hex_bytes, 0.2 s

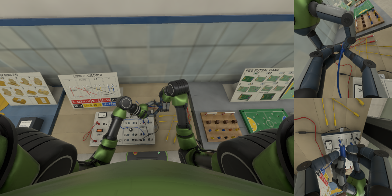R 94 677 288, -18 93 -32, 14 -30 -94, 15, tips 0 -17 129, 12 15 130, -12 16 130. L 76 672 289, 87 33 36, 10 60 -79, 3, tips 0 11 145, 12 -12 147, -12 -7 145. Base. Head 0 62. Camera 905, 0 88 47, 100 0 0

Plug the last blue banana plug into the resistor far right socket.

800800800800800800D198007EB80580080D80080080E804800800800800800800FD98008008008007EF8038007F2803800800800800800
